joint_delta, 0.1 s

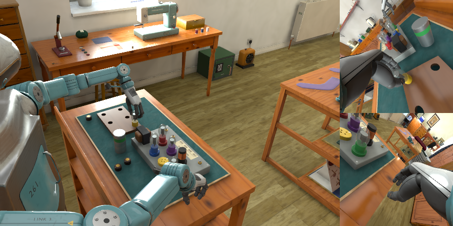R joints 79 2 -92 57 -115 47 -153, 581 60 104, 0 0 -100, 81 58 0, 32, tips 15 23 125, 21 70 126, 4 70 126. L joints 19 67 -2 53 100 -85 -85, 370 597 94, 0 0 -100, -64 77 0, 27, tips 15 -25 124, 21 -67 126, 4 -68 125. Torso joints 472. Base. Camera 419 -603 915, 9 82 -56, 100 -9 3

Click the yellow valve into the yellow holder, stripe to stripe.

R500501500501500500500501t500500500i500501500m500499500 L513523506525508469521485t502479494i499515495m500507498
